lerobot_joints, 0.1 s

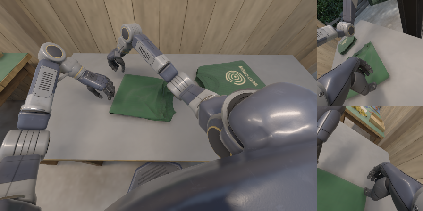R joints 10 64 -33 53 48 -77 -28, 669 -84 105, 0 0 -100, 69 72 0, 29, tips 15 25 125, 21 68 125, 4 69 125, -12 69 122, -27 71 109. L joints 9 67 -46 53 82 -107 -85, 517 38 103, -1 0 -100, 56 83 -1, 28, tips 15 -25 124, 21 -68 125, 4 -69 126, -13 -69 122, -28 -71 109. Torso joints 526. Base. Head -28 58. Camera 96 -32 572, 46 -25 -85, -47 -88 0
{"right_j1.pos": 10.2, "right_j2.pos": 63.6, "right_j3.pos": -32.8, "right_j4.pos": 53.2, "right_j5.pos": 48.2, "right_j6.pos": -76.6, "right_j7.pos": -28.0, "right_grip.pos": 30, "right_thumb_x.pos": 15.4, "right_thumb_y.pos": 24.8, "right_thumb_z.pos": 124.5, "right_index_x.pos": 20.7, "right_index_y.pos": 68.0, "right_index_z.pos": 125.4, "right_middle_x.pos": 3.9, "right_middle_y.pos": 68.7, "right_middle_z.pos": 125.1, "right_ring_x.pos": -12.3, "right_ring_y.pos": 68.7, "right_ring_z.pos": 121.7, "right_little_x.pos": -27.4, "right_little_y.pos": 70.6, "right_little_z.pos": 109.3, "left_j1.pos": 9.2, "left_j2.pos": 66.8, "left_j3.pos": -45.9, "left_j4.pos": 53.1, "left_j5.pos": 82.3, "left_j6.pos": -106.7, "left_j7.pos": -85.1, "left_grip.pos": 29, "left_thumb_x.pos": 15.2, "left_thumb_y.pos": -25.3, "left_thumb_z.pos": 124.2, "left_index_x.pos": 20.9, "left_index_y.pos": -68.2, "left_index_z.pos": 125.5, "left_middle_x.pos": 3.9, "left_middle_y.pos": -68.7, "left_middle_z.pos": 125.6, "left_ring_x.pos": -12.7, "left_ring_y.pos": -68.8, "left_ring_z.pos": 121.8, "left_little_x.pos": -27.7, "left_little_y.pos": -70.9, "left_little_z.pos": 109.0, "t1.pos": 525.6, "forward.pos": 0.0, "left.pos": 0.0, "turn_left.pos": 0.0, "pan.pos": -28.0, "tilt.pos": 58.1}

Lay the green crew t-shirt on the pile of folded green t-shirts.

{"right_j1.pos": 9.8, "right_j2.pos": 63.7, "right_j3.pos": -32.8, "right_j4.pos": 52.7, "right_j5.pos": 48.1, "right_j6.pos": -76.1, "right_j7.pos": -28.1, "right_grip.pos": 30, "right_thumb_x.pos": 15.4, "right_thumb_y.pos": 24.9, "right_thumb_z.pos": 124.5, "right_index_x.pos": 20.6, "right_index_y.pos": 68.0, "right_index_z.pos": 125.4, "right_middle_x.pos": 4.0, "right_middle_y.pos": 68.9, "right_middle_z.pos": 125.1, "right_ring_x.pos": -12.7, "right_ring_y.pos": 69.0, "right_ring_z.pos": 121.1, "right_little_x.pos": -28.1, "right_little_y.pos": 69.9, "right_little_z.pos": 109.6, "left_j1.pos": 9.3, "left_j2.pos": 67.0, "left_j3.pos": -45.9, "left_j4.pos": 52.4, "left_j5.pos": 82.1, "left_j6.pos": -106.8, "left_j7.pos": -85.8, "left_grip.pos": 29, "left_thumb_x.pos": 15.1, "left_thumb_y.pos": -25.4, "left_thumb_z.pos": 124.2, "left_index_x.pos": 21.0, "left_index_y.pos": -68.1, "left_index_z.pos": 125.5, "left_middle_x.pos": 4.4, "left_middle_y.pos": -69.2, "left_middle_z.pos": 125.3, "left_ring_x.pos": -12.3, "left_ring_y.pos": -68.7, "left_ring_z.pos": 121.1, "left_little_x.pos": -27.6, "left_little_y.pos": -71.1, "left_little_z.pos": 109.0, "t1.pos": 525.6, "forward.pos": 0.1, "left.pos": 0.1, "turn_left.pos": 0.0, "pan.pos": -27.9, "tilt.pos": 58.1}
